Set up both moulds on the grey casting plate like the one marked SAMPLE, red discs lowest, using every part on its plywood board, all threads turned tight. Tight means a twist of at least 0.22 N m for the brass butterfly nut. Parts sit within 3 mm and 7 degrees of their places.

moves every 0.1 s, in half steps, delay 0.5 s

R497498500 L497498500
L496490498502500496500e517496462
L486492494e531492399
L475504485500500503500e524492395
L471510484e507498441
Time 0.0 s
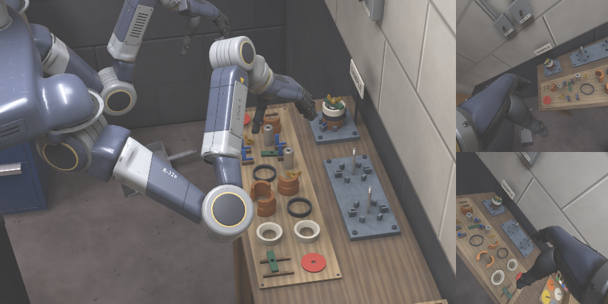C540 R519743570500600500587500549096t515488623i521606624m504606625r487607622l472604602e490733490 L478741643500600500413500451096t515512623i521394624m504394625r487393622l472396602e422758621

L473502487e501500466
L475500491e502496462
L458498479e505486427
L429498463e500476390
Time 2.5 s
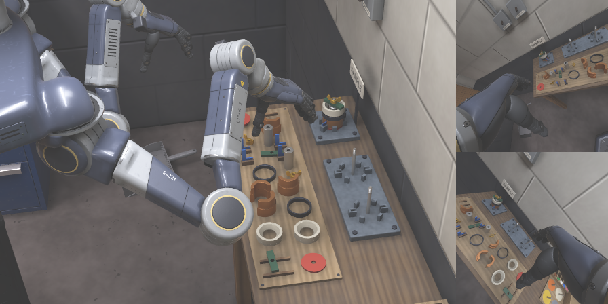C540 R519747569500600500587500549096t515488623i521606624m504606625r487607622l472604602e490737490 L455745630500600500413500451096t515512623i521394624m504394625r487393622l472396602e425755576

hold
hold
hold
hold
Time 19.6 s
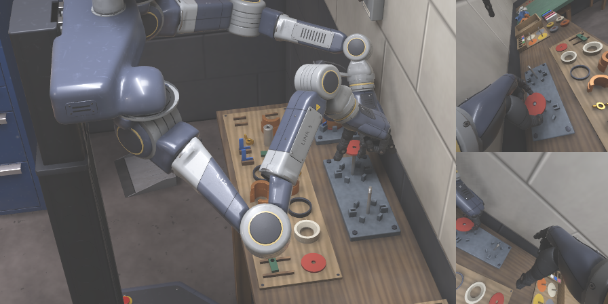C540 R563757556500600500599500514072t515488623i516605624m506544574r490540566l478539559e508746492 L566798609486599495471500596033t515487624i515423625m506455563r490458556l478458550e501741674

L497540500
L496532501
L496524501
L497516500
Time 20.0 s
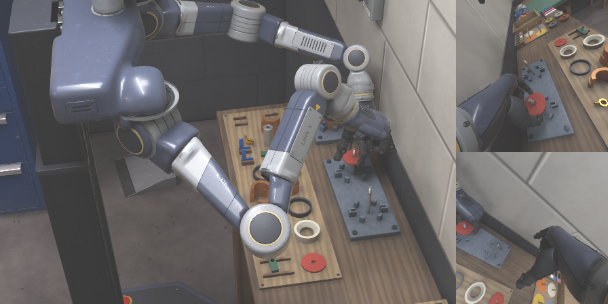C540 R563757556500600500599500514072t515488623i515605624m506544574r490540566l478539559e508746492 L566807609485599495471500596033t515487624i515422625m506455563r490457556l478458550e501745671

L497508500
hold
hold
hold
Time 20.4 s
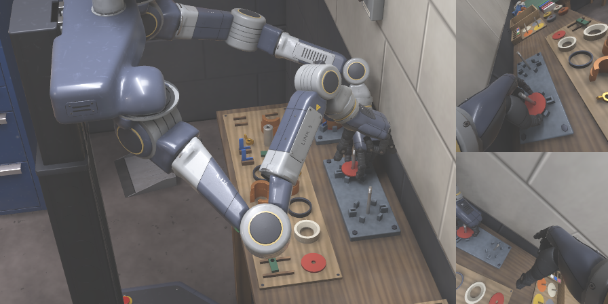C540 R563757556500600500599500514072t515488623i515605624m506544574r490540566l478539559e508746492 L566815609486599495471501596033t515487624i514422625m506455563r490457556l478458550e500749669

hold
hold
hold
L496498501
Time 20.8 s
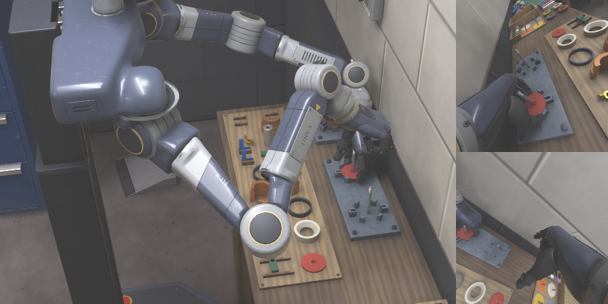C540 R563757556500600500599500514072t515488623i515605624m506544574r490540566l478539559e508746492 L566816609486599495471501596033t515487624i514422625m506455563r490457556l478458550e500749668

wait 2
R483528491503482500500t500504501i500496501 Lt500489499i501512498
R468558481504460502500t500512501i500489501 Lt500496500i501504500
R455578473507448502500i500489501 Lt500501500i500499500
R450588470507440502500t500511499i500487495e395572473 Lt500502500i500498500
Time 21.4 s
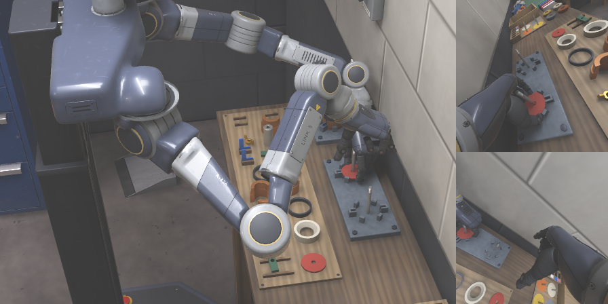C540 R563757556500600500599500514072t515488623i516605624m506544574r490540566l478539559e508746492 L566816609486599495471501596033t515487624i514422625m506455563r490457556l478458550e500749668

R448594469507436502500t500508496i499494498e397562482 L497498500t501503500i500497500
R450594470507436504500t500506496i500495495e411550493 L497492500t501504500i500496500
R451594472507436504500t500506499i500496500r500500499e429540504 L499462501i500495500m500501505r500502503l500502504
R451594472506436503500t500513502i501486499m501500497r500500497l501500498e446528507 L494432503t500502500m500500506r500501503l500501503e502466526
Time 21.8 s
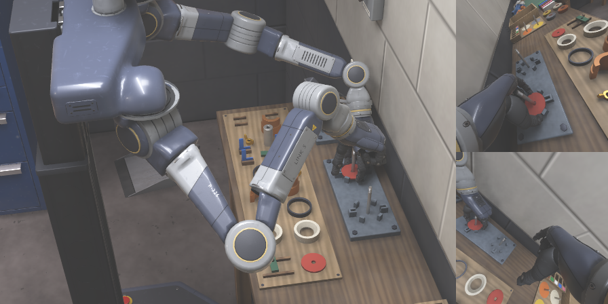C540 R557768552498600503592501538057t515498624i516595625m506544574r490540566l478539559e495757487 L566816609486599495471500596035t515488624i514421625m506455563r490457556l478458550e500749669

R451596472504436504500t500500499i500500498m501500500r500500499l501500500 L467426509501502499500i501498500m500500506r500502506l501502506e487466551
R451592472503440506500t500505497i500497499m501500500 L433440517502504496500t500495500i501504500m500501507r500501508l501501506e464480573
R460576478503450506500t501512495i501490498m500500498r500501498l500501499 L402466524502506496500t500487500i501512500m500501506r500501506e440502582
R471556484501462504500t500498499i500502500m499500501r500500501l500500501 L385488529502508493500i500512500e426510581
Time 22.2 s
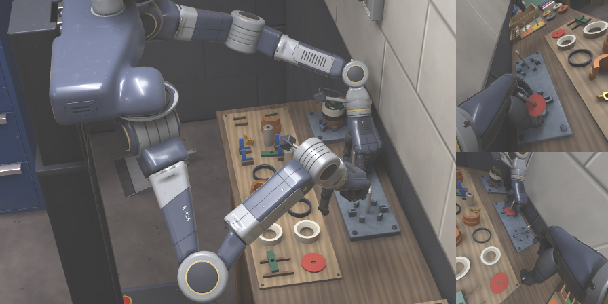C540 R547788546493600506564499576043t515507621i515586621m506544574r490540566l478539559e475769485 L566813609486599495471500596041t515492624i514416625m506455564r490457557l478459551e500748670

R485532493499478501500t499492499i499507499l500500501 L379498529502508493500t500490500i500512500l500500501e419510574
Rt499489499m500500502 L378500528502508493500t500491500i500512500e416508566
L378502528502510493500t500492500i500512500e411508557
L376502529502510496500t500490500i500506500e407506550
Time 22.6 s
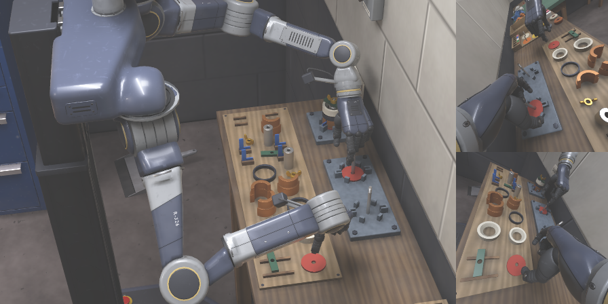C540 R537808540487599506527498596031t515516620i516579620m507544573r490540565l479539559e469772486 L553801612488599497473500596034t515487624i515419625m506457573r490460565l479461559e493744684

R499498499i500501500 L379504529502508496500t500499500e401502544
L383506528503508494500t500496499i501507498m500500499r500500499l501500499e399502535
L400506523503508494500t500498500i500502500m500501500r500500501l501500500e410496527
L423506518502506496500t500497499i500503499m500501500r500501500e429492518
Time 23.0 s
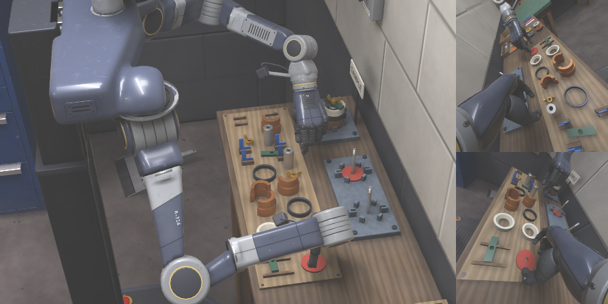C540 R535812539486599504517499599041t515508618i515585619m506544574r490540566l479539560e469772486 L527801619495600499479500598014t515475624i515435626m506456574r490459566l478461559e473745700

L457504510t501493498i501506498m500500498r500500498l500500499
Lt500499500i500501500m500499500r501500500l500500501
Lt500496499i500503499m500499499r500500499l500500499
Lt500493498i501506498m500500497r500500497l500500498
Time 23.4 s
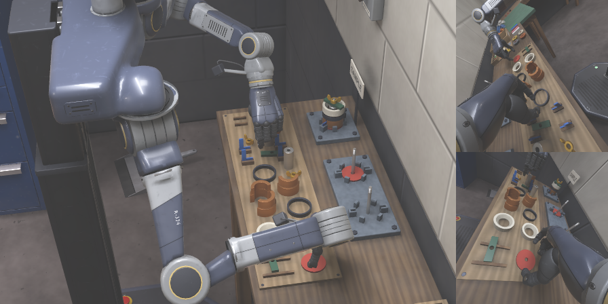C540 R535812539486599504517499598042t515508618i515586619m506544574r490540566l479539560e469772486 L503801624499600500485500599006t515470624i516441625m506457574r490460565l479461559e452745708

Lt500501501i500498501m500500501r500500501l500500501
Lt500499500i500501500m500500501r500500501l500500501
L497500500t499505502i498492502m500500502r500500502
Li499495501m500500501r500500501
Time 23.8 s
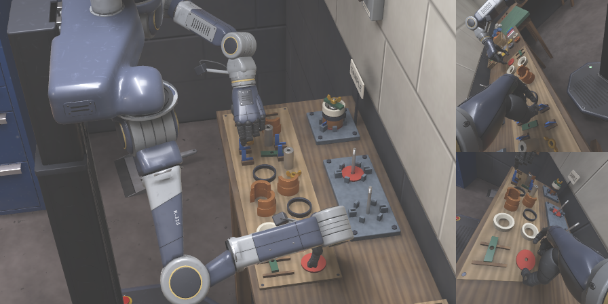C540 R535812539486599504517499598042t515508618i515586619m506544574r490540566l479539560e470772486 L498802625500600501486500599001t516466623i516443624m506456573r491460565l479461559e447745709

R497498500
L499502501
hold
hold
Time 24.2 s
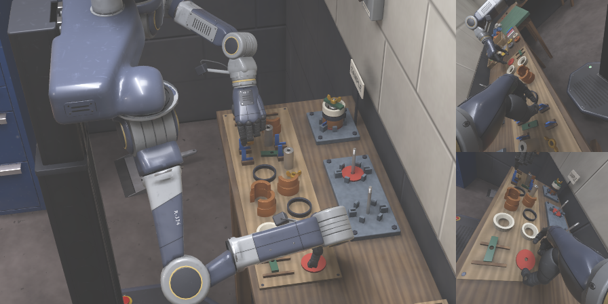C540 R535812539486599504517499598042t515508618i515586619m506544574r490540566l479539560e470772486 L498802625500600501486499599000t516464623i516444624m506456573r490460565l479461559e447745709

hold
L499510499499502499500
L499520499
L499528499
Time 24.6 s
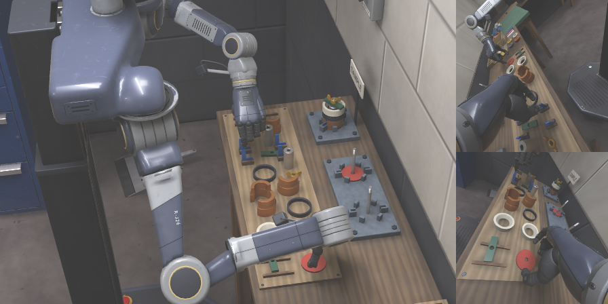C540 R535812539486599504517499598042t515508618i515586619m506544574r490540566l479539560e469772486 L498802626500600501486499599004t515467624i516440625m506456574r490460566l479461559e446745709

L499530499
L499526501
L497518500t500496500i500503500
Lt500495500i500504500
L497502500t500495500
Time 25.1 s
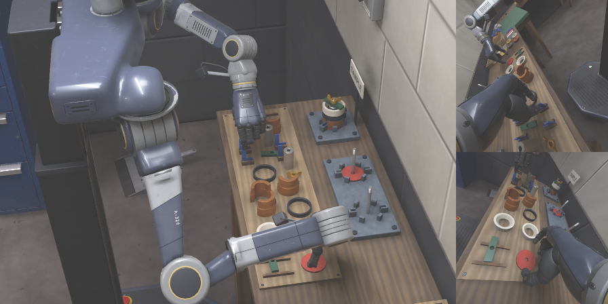C540 R535812539486599504517499598042t515508618i515586619m506544574r490540566l479539560e469772486 L498805625500600500487500599004t515467624i516440625m506456574r490460566l479461559e446747708

Lt500495500i500504500
Lt500496500i500504500
Lt500496500i500504500
Lt500498499i500502499
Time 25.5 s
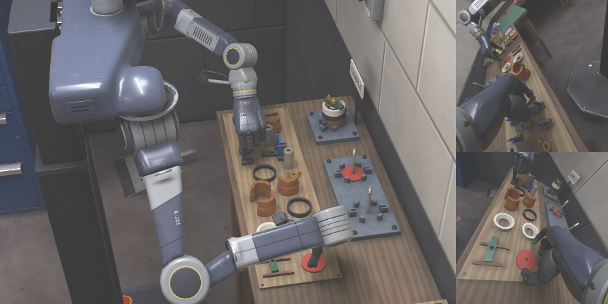C540 R535812539486599504517499598042t515508618i515586619m506544574r490540566l479539560e469772486 L498810625500600500487500599001t515465624i516441625m506456574r490460566l479461559e445749707

Lt501495498i501505498m500500498r500499498l500500498
Lm500500497r500500497
L500496500t501493498i501506498m500500497l501500497
L500486500m500500497r500500497
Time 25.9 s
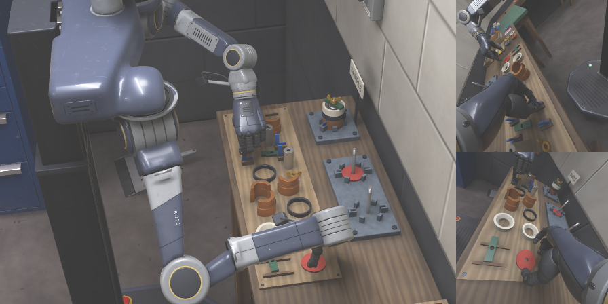C540 R535812539486599504517499598042t515508618i515586619m506544574r490540566l479539560e469772486 L498811625500600500487500599000t515461625i516445626m506456574r490460566l479461559e445749707

L501458499m500500497r500500497l501499498
L511430497m500500497l500499498
L537418495499498501500m500500497r499499498e545466507
R497500500 L567422495497496500500e565470499
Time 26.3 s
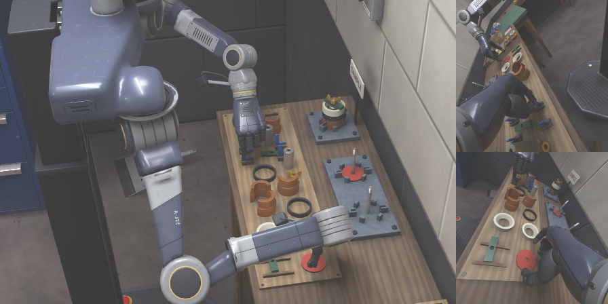C540 R535812539486599504517499598042t515508618i515586619m506544574r490540566l479539560e469772486 L498811625500600500487500599000t515460624i516446625m506456572r490460564l478461557e445749707

L598448496497496500500e581482487
L618476496497496500500e588496474
L625494495496496498500e586504466
L625500495496494498500e582502461
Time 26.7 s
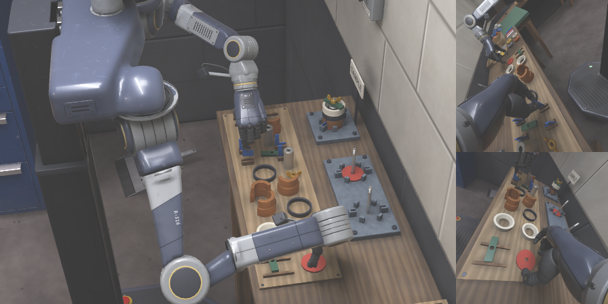C540 R535812539486599504517499598042t515508618i515586619m506544574r490540566l479539560e469772486 L500800625500600500487500599000t515459624i516446625m506456568r491460561l479460555e450744709

L623500496496494498500e583496454
L625498498496494498500e581494448
L625500498496494498500e578496440
L621506491497494497500e577496430
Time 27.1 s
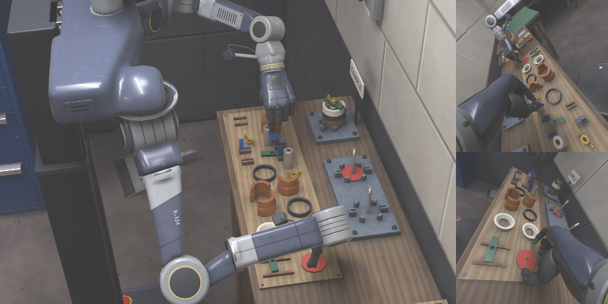C540 R535812539486599504517499598042t515508618i515586619m506544574r490540566l479539560e469772486 L523791624500600498484502599000t515459624i516446625m506456567r490459560l479460554e469742704

L598528470497496497500e569504424
L571548450497496497500e554516424
L537552446e534520440
L513544455
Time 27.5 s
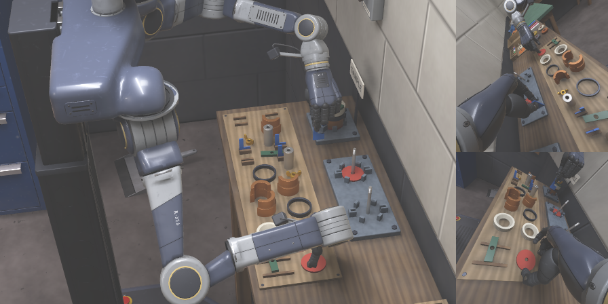C540 R535812539486599504517499598042t515508618i515586619m506544574r490540566l479539560e469772486 L550790623500600494480506598000t515459624i516446625m506456567r490459560l479460554e486741693

L499526476
hold
hold
hold
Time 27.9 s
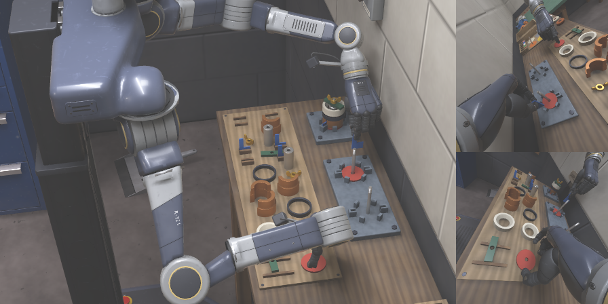C540 R535812539486599504517499598042t515508618i515586619m506544574r490540566l479539560e469772486 L570797615500600492477508597000t515459624i516445625m506456567r490459560l479460554e498743677

L499500501
hold
R499504501 L497502500501502499500
R500516500497500500500 L496508501506508497500
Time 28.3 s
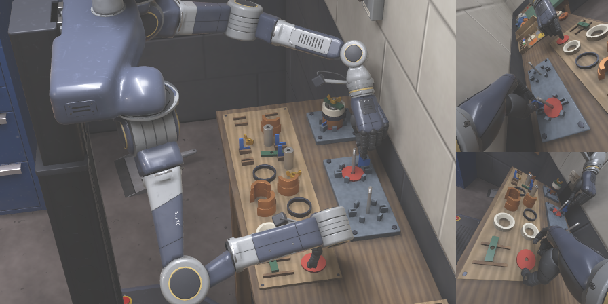C540 R535812539486599504517499598042t515508618i515586619m506544574r490540566l479539560e469772486 L571802610501600492477508597000t515459624i516446625m506456567r490459560l479460554e499744675

R500526500 L494512503506510497500
R497528500 L496510501
R497524500 L496510501
R497520500 L497510500
R499516501t500504493i500495493 L497508500
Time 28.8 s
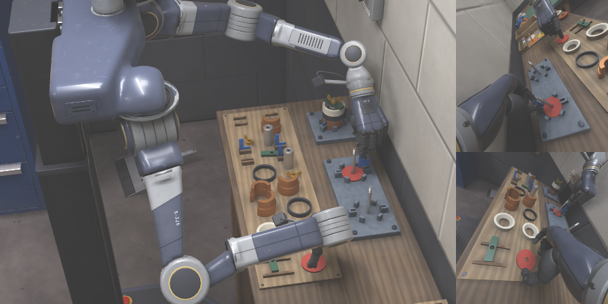C540 R535813539486599504517499598042t515508618i515586619m506544574r490540566l479539560e469772486 L571802610502600493478507597000t515459624i516446625m506456567r490459560l479460554e500744674

R499512501t500504499i500497500m500500499r500500499l500500499 L499508501
R499510501t500505500i500496500m500500497r500500497l500500497 L499508501
R499508501t500504500i500496499l501500497 L500506500
R497512500i501497497m500500497r500500497 L501504501
